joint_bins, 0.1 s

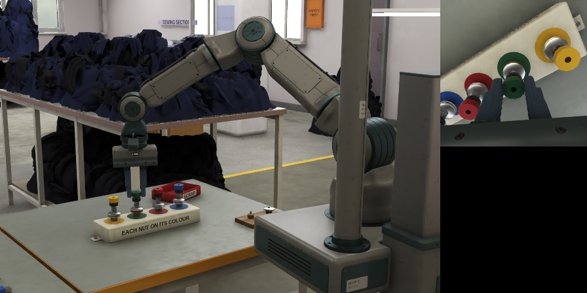R joints -14 51 42 87 -39 58 -96, 497 379 926, 0 -1 -100, 28 96 -1, 25. Torso joints 545. Base. Camera -987 896 1373, 87 -45 -21, -46 -89 0

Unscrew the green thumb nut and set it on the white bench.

133 130 136 130 120 129 92 0 128 128 128 128
